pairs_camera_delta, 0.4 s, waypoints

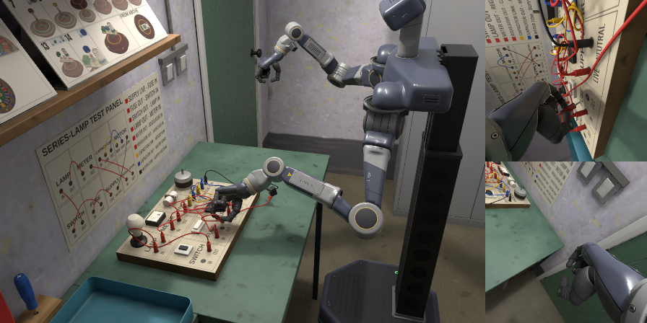R 110 -334 1789, 4 87 50, -99 11 -10, 10, tips 17 29 106, 17 65 108, 6 44 74, -10 40 66, -22 39 59. L -76 183 1279, -42 86 -29, 84 24 -50, 0, tips 18 -37 105, 19 -57 107, 7 -45 63, -10 -43 56, -22 -42 51. Base. Camera 874, -5 -87 -50

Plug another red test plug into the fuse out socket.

R: position x=+0 y=+0 z=+0 rotation rx=-0.1 ry=+0.0 rz=+0.0 grip=-1 thumb thumb_x=+0 thumb_y=+0 thumb_z=+0 index index_x=+0 index_y=+0 index_z=+0 middle middle_x=+0 middle_y=+0 middle_z=+0 ring ring_x=+0 ring_y=+0 ring_z=+0 little little_x=+0 little_y=+0 little_z=+0 | L: position x=-11 y=+22 z=+6 rotation rx=-2.4 ry=-3.0 rz=-0.4 thumb thumb_x=+2 thumb_y=-12 thumb_z=-5 index index_x=+3 index_y=+14 index_z=-10 middle middle_x=+0 middle_y=+0 middle_z=+0 ring ring_x=+0 ring_y=+1 ring_z=+0 little little_x=+1 little_y=+0 little_z=+0 | base forward=+0 left=+0 turn_left=+0.0
